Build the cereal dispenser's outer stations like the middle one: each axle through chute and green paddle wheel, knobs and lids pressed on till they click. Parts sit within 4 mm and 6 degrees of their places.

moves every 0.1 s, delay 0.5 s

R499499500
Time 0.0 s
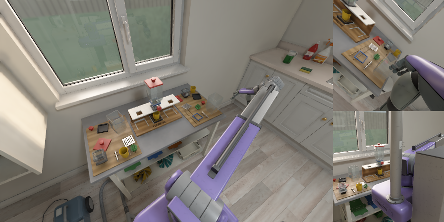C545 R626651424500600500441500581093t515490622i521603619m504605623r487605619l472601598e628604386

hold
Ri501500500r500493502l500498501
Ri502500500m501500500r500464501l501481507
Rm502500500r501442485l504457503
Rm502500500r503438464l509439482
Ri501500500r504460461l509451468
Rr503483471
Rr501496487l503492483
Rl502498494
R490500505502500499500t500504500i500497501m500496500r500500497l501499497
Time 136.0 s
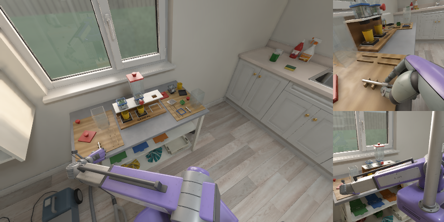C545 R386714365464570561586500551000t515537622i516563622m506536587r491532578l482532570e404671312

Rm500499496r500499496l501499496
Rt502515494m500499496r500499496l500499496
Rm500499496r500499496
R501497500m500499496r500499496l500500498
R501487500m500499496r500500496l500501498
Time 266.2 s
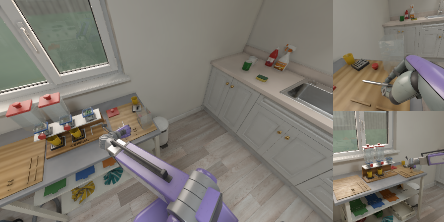C545 R423688395468569565588496547000t515538622i516561622m507532570r492529564l483531556e436650334

R451476484498498501500
R454479488496498501500
R463487496496499501500
R476497507497499501500
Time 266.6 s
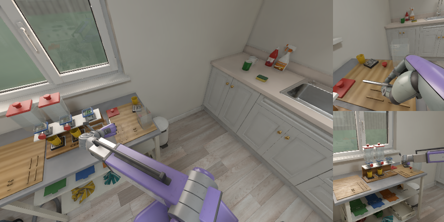C545 R404677390468568566589497546000t515538622i516561622m507532570r492529564l483531556e418642330

R489504512
R497503509
hold
hold
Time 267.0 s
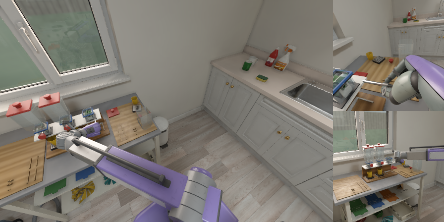C545 R384668383467570563588499548000t515538622i516561622m507532570r492529564l483531556e401634326

hold
hold
hold
hold
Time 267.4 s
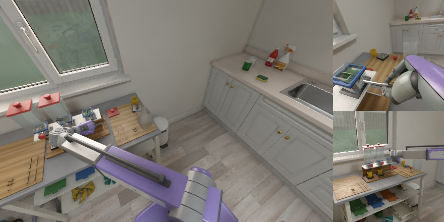C545 R377668386466571561587500549000t515538622i516561622m507532570r492529564l483531556e395633329

R502498499
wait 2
R501499500
hold
R501499501502500501500
R500500502504500502500
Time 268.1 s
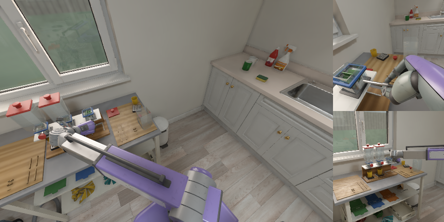C545 R378668386466571561587500549000t515538622i516561622m507532570r492529564l483531556e395632329

R500500503504499502500
hold
hold
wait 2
R501499501501501500500
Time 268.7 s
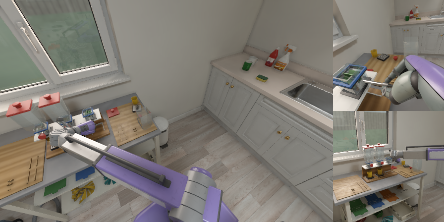C545 R377668386465570563587500549000t515538622i516561622m507532570r492529564l483531556e395633329

R500498502
R499498503
R499498504
R500499504
R500499503
R500499502
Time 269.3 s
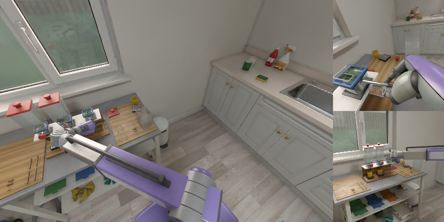C545 R377668387464568564587500549000t515538622i516561622m507532570r492529564l483531556e395634329

R499499503t503516493
R499499503
R500499503
hold
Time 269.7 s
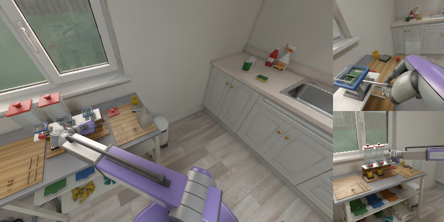C545 R376668388464568565587500549000t515538622i516561622m507532570r492529564l483531556e394634330

hold
R501498500
hold
hold
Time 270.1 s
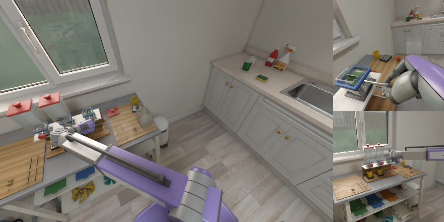C545 R376668389464567565587500549000t515539622i516562622m507532570r492529564l483531556e394634331

R501499501
R499499503
R498499504
R498499505
R499499505500500501500
R499499505
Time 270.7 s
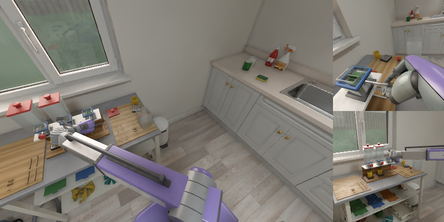C545 R375668390464567565587500549000t515539622i516562622m507532570r492529564l483531556e393634332

R498498505
R498498506
R498499506
R498499505
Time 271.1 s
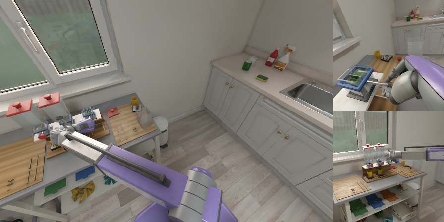C545 R374668391464568565587500549000t515539622i516562622m507532570r492529564l483531556e392634333

R498499504
R498498505
R498499505
R498499505
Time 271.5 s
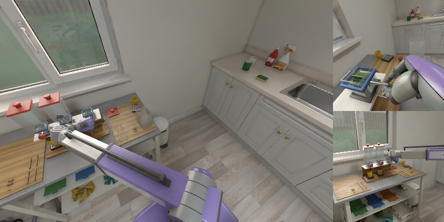C545 R373668393464567565587500549000t515539622i516562622m507532570r492529564l483531556e391634335

R499499505
R499498505
R498498505
R498499505
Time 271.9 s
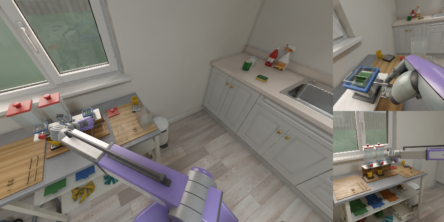C545 R372668395464567565587500549000t515539622i516562622m507532570r492529564l483531556e390634337

R498499505
R499499505499501500500
R498498505
R498498505
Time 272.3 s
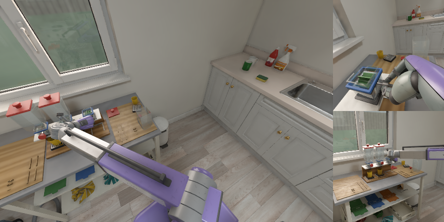C545 R371668398464567565587500549000t515539622i516562622m507532570r492529564l483531556e389634338

R499498504
hold
Rt503514494
hold
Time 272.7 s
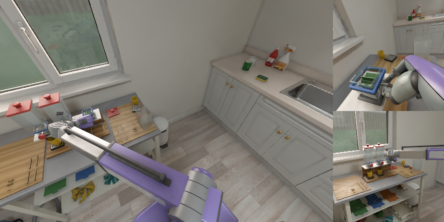C545 R369668400464568564588500548000t515539622i516562622m507532570r492529564l483531556e387634341

hold
R501500501501500500500t502507497i501493498
Rt500501500i500501500r500500501
Rt500499500r500499500
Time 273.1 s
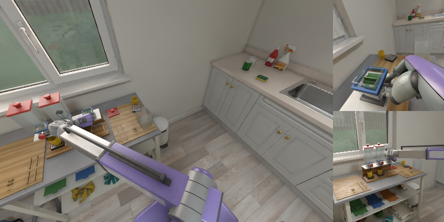C545 R369668401464568564588501548000t515539621i516562622m507532570r492529564l483531556e386634342

Rr500500499
Rt501499500i501500500r500500499
R501499500t501498500i500501500
Rt502494500i500505500m500500501r500500501
R501498499t502488500i499508500m500500503r500500503l500500502
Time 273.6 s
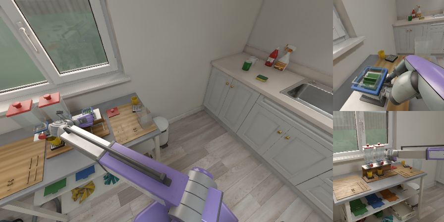C545 R369668401464567565588500548000t514538622i516564622m507532570r492529564l483531556e386634342

R504492495t502485500m500502510r499501509l499501507
R506486491t502486501m500501507l500500507
R508483488t500495501i499502501m499504514r499503510l500501512
R508483488t500501501i500499501l500501509
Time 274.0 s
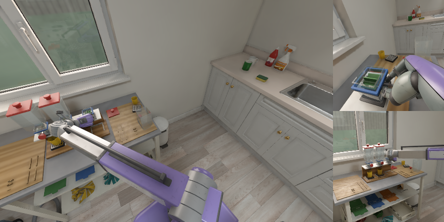C545 R369668401465567565588500548000t514537621i516565622m507532570r492529564l483531556e386634342

R506489492t499504500i500497500
R503495497499500500500t500508498i501492499m500501502
Rt500502500i500497500
hold
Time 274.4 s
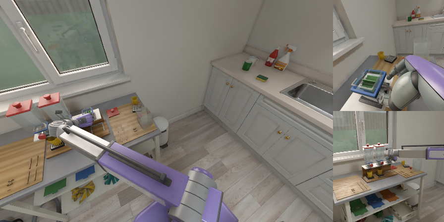C545 R370665399465567565588500548016t516522622i515573622m507533578r492529573l482531563e387632340

hold
R519500504498494493500t500494500i500506500
R537501510495487486500t500492500i500509500
R551504518493483479500t500489500i500511500
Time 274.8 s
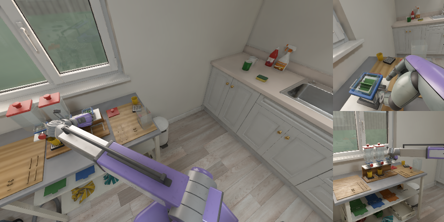C545 R371662396464568564588500548010t515527621i516568623m506536587r491532578l482532570e389629338

R554507524492483477500
R554511529491483475500
R552514533491485475500
R548517535491486476500
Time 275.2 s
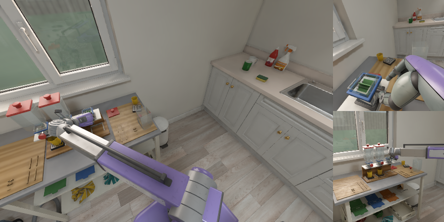C545 R375662397466571561585496552015t515524622i515571623m506536587r491532578l482532570e391628338

R546519537490487476500
R544521539489488475500
R542523540489488475500
R539526539488488475500
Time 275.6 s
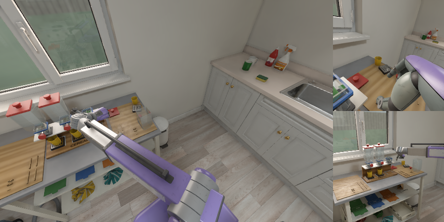C545 R395666406477586545567480572029t515515622i515580623m506536587r491532578l482532570e410628346

R538529539486488475500
R537531538484487475500
R537534536483487475500
R536537531481486474500
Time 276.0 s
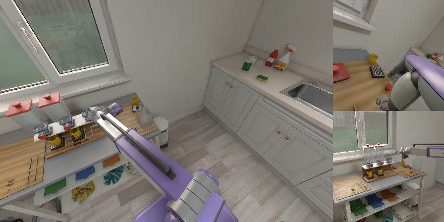C545 R413675421501595531545472585029t515514622i515580623m506536587r491532578l482532570e422632361

R534538526480486474500
R525535517484489481500
R514528508491494489500
R506516501
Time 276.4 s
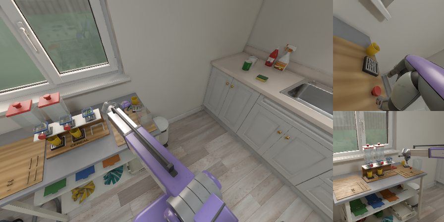C545 R429687435529594515521479596029t515514622i515580623m506536587r491532578l482532570e428639379

hold
hold
hold
hold
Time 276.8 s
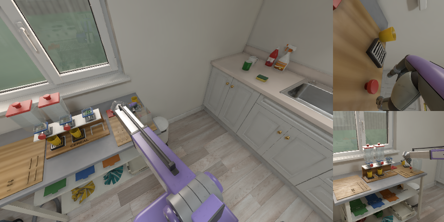C545 R441702444556583500500499600029t515514622i515580623m506536587r491532578l482532570e431653396

hold
hold
R500499499
hold
hold
R501499500
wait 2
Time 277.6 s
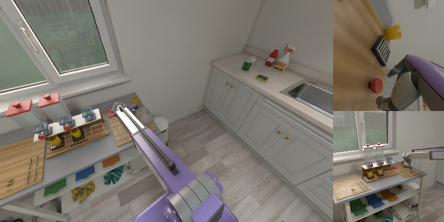C545 R442703444557582500500500600029t515514622i515580623m506536587r491532578l482532570e431654396

R502506499499500500500
R502512498499501500500
R502515498
R501512499
R501506500
R501502500
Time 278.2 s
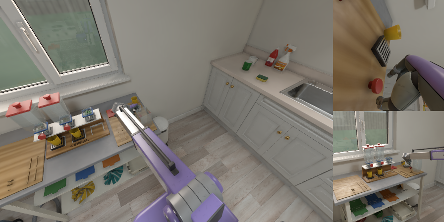C545 R442703444557582500500500600029t515514622i515580623m506536587r491532578l482532570e431655396

hold
hold
hold
Rt500505500i500501500
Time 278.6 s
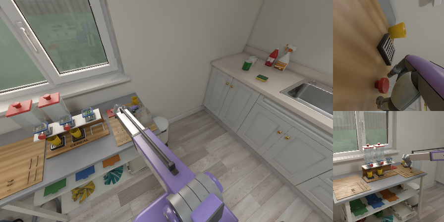C545 R442709443557582499501501600029t515514622i515580623m506536587r491532578l482532570e431659396

Rt500506500i500499500
hold
Rt500502500
Ri500499500
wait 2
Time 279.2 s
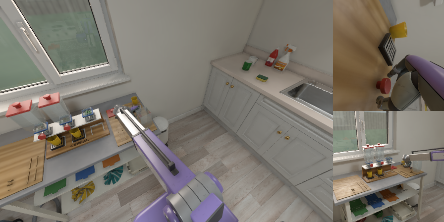C545 R442709444557582499501501600027t515516622i515581623m506536587r491532578l482532570e431660397

Rt500504500
hold
Ri500499500
Rt499504500
Rt499504500i499504500
Rt500504500
Rt500504500
Rt500504500i500503500
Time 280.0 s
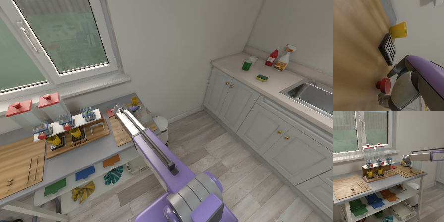C545 R442709444557582499501501600020t516522622i515579623m506536587r491532578l482532570e431660397

Rt500504500i500503500
Rt500504500
Rt500504500
Rt500504500
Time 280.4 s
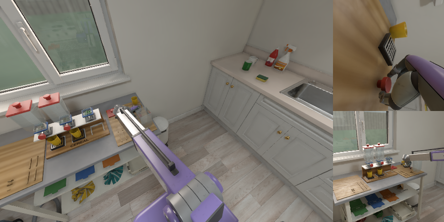C545 R442709444557582499501501600017t515527622i515582623m506536587r491532578l482532570e431660397

Rt500504500
Rt500504500
hold
Rt500503500
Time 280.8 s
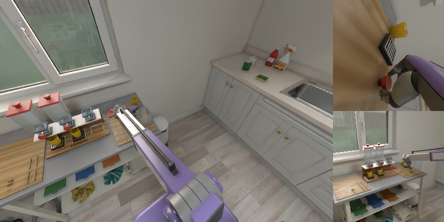C545 R442709444557582499501501600015t515531622i515584623m506536587r491532578l482532570e431660397

Rt500503500
Rt500499499
Rt501505497i501492500m500500499r500499498l500500499
Rt501512494i501484500m500498496r500499496l501499497
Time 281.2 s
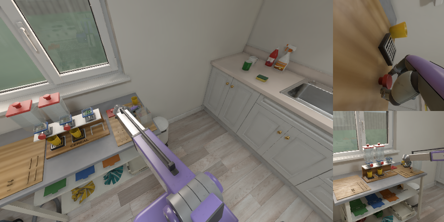C545 R442709444557582499501501600010t515536622i515585623m506536587r491532578l482532570e431660397

Rt502517493i502480499l501499496
Rt501513495i501486500m500498496r500499496l502499496
Rt501513495m500498496r500499496l502500496
Rt502514494i501485499m500498496r500499496l501500496
Rm500499496r500499496l501499496
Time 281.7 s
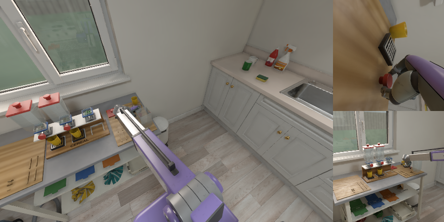C545 R442709444557582499501501600007t515538622i515583623m506536587r491532578l482532570e431660397

Rm501499496r500499496l500499496
R501497499t502515494i501484499m501499496r500499496l500500496
R501486499m500499496r500499496
R499474499502501501500i501482499m500499496r500499496l500500498
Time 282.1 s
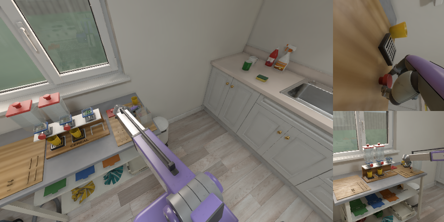C545 R442709444557582499501501600005t515538621i516582623m506534582r492531574l483531565e431660397

R489463494508505507500t502516493m500499496r500500496
R478459487515509515500
R470459476519511521500m500500497r500500497
R468462468520512524500
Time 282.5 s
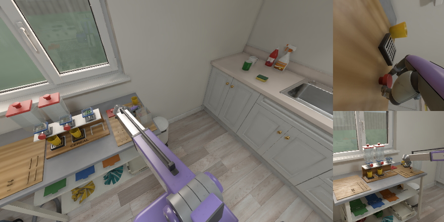C545 R442709443557582499501501600004t516539621i516582623m507533577r492529570l483530560e431659397

R469467460520513525500
R472472455518512525500m500501498r500500497l501501500
R473477451516511524500
R474481450514510524500
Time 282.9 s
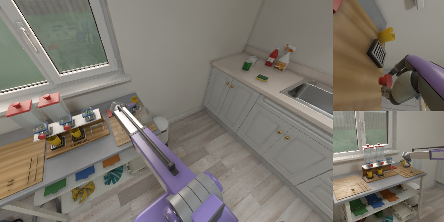C545 R437698442550587504507491599004t516538621i515582623m507531573r492529566l483530557e429650392

R473484450513510524500
R472486449512510524500
R470488449511510524500
R468489452510510524500
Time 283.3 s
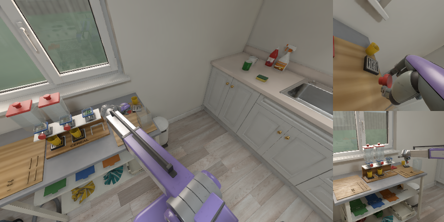C545 R424685428521595522529472591004t516538621i515582623m507532571r492528565l483531557e426641372

R464490455509510524500
R460491459509511525500
R455491465510513526500
R451490472510514527500
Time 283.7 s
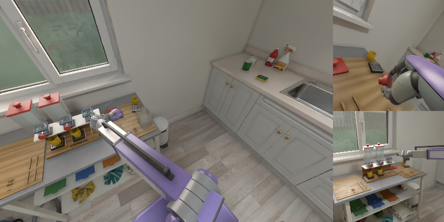C545 R412678409495592539551469580005t516538621i515582623m507532569r492529564l483531556e424638350

R450489483510514525500
R455490494508513522500
R466493507505509514500
R479496515502504507500
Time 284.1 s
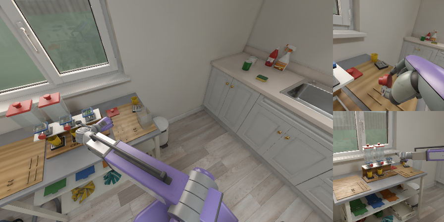C545 R398674391473581553570479568005t516538621i515582623m507532569r492529564l483531556e416638332

R492498513
R499499506
hold
hold
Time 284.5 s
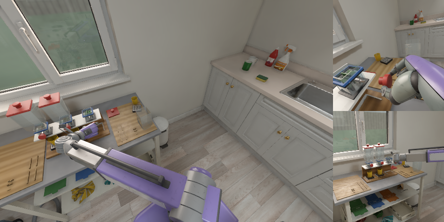C545 R376669384460560570586498550005t516538621i515582623m507532569r492529564l483531556e395639325

hold
hold
hold
R502499500
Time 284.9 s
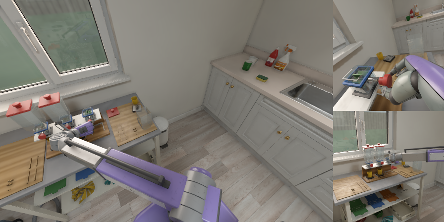C545 R373669388460558571587501549005t516538621i515582623m507532569r492529564l483531556e393639328

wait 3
R500499503501501500500
R498499504502502500500
R498499504
hold
hold
Rt501516493l500500501
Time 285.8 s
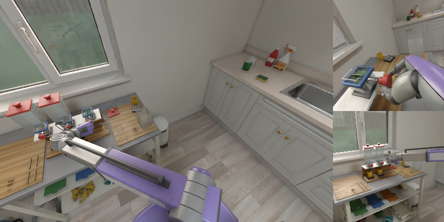C545 R373669388460558571587501549005t516538621i515582623m507532569r492529564l483531556e393639328

hold
R501498500
R500498502
R500498503
R500499503
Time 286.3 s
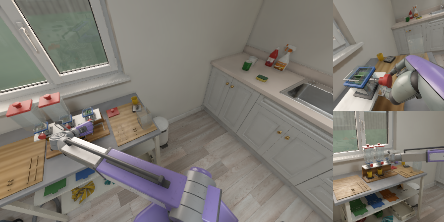C545 R372669390461557573588500547005t516538621i515582623m507532569r492529564l483531556e391640329

R500499502
R500499502
R500498503
R500498503
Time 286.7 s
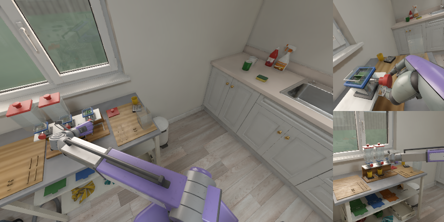C545 R372669390461557573588500547004t515538621i515582623m507532569r492528564l483531556e391640329

R500499502
hold
hold
hold
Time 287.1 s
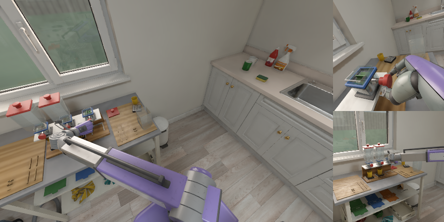C545 R371669391461557573588500547004t515538621i515582623m507532569r492528564l483531556e390640330

R501499501
R500499502
R499498503
R498498504
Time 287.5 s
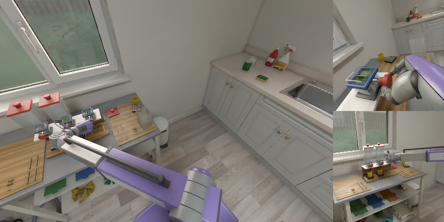C545 R371669392461557573588500547004t515538621i515582623m507532569r492528564l483531556e390640331

R499499504
R499499504
R499499503
hold
hold
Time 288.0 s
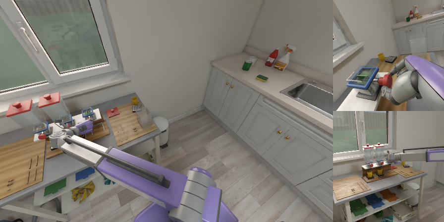C545 R370669393461557573588500547004t515538621i515582623m507532569r492528564l483531556e389640331

hold
R501499499t502508497i501490500r500500499
R502500498t500501500i500501500r500500501l501500500
R502500498t500499500r499500500l500500499
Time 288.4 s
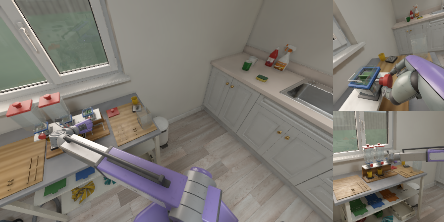C545 R369668394461557573588500547004t514538621i515583623m507532569r492528564l483531556e388640333

R502499499r500500499l499500500
Rt500498500i500501500r500500499l500500501
Rt500498500i500502500l500500501
Rt500490500i500504499m500501507r500501504l501500505
R502499498t500484500i500506499m500501511r500501506l500500508
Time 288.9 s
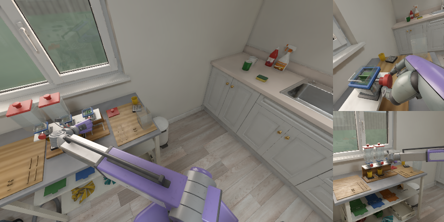C545 R370669394461557573588500547005t514538621i515583623m507532569r492528564l483531556e389640332

R506499491t501482501i501503500m499502512l500501510
R513499483t501486501m499503510r499501508l500500505
R525503484499501499500i500498500m500503507r499501507l501500505
R536507494498501498500t500496500i500497500m500502504r499502506l501500504
